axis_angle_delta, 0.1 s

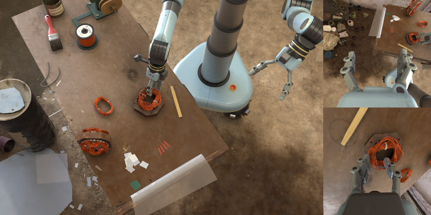R 476 -258 66, 21 -6 -98, 92 -32 22, 40. L 541 146 373, 53 -37 -76, -58 -82 0, 104. Camera 1181 -66 1377, -43 -9 -90, -24 97 1

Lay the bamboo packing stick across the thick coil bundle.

right position: 0.4 -0.2 1.3; rotation: -0.33 -0.93 0.14 0.1
left position: 0.0 0.0 0.0
